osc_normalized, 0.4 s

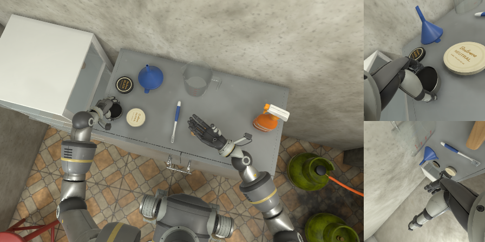R 538 49 239, 26 61 74, 30 68 -67, 81, tips 13 -11 103, 18 87 105, 3 89 105, -11 89 102, -23 85 87. L 541 425 17, 0 -15 -99, -100 0 0, 65, tips 13 -3 105, 18 -81 105, 3 -81 105, -11 -76 102, -23 -76 91. Camera 331 70 1064, 23 6 -97, 25 -97 0

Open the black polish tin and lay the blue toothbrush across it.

[0.000, 0.000, 0.000, 0.000, 0.000, 0.000, -1.00, 0.000, 0.000, 0.000, 0.000, 0.000, 0.000, 0.000, 0.000, 0.000, 0.000, 0.000, 0.000, 0.000, 0.000, 0.000, 0.000, 0.000, 0.000, 0.000, 0.000, 0.000, -0.67, -0.005, 0.157, 0.012, 0.006, -0.077, -0.006, 0.000, -0.059, 0.001, -0.002, -0.029, 0.000, 0.000, 0.000, 0.000]
